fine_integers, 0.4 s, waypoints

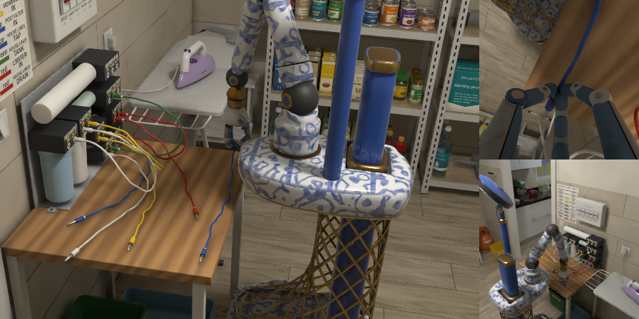R 279 -151 75, 0 -1 -100, 100 2 0, 3, tips 0 -12 146, 9 5 145, -2 5 142. Base. Camera -39 1747 1075, 14 -87 -48, -98 -18 4
27943,-15139,7509,21935,22414,-84,282,0,-1198,14619,901,543,14470,-217,530,14214,0,0,0

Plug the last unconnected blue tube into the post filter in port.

32361,-12719,11445,18641,25076,-151,0,0,-200,14120,-98,-62,13868,181,-70,13915,4,1,0
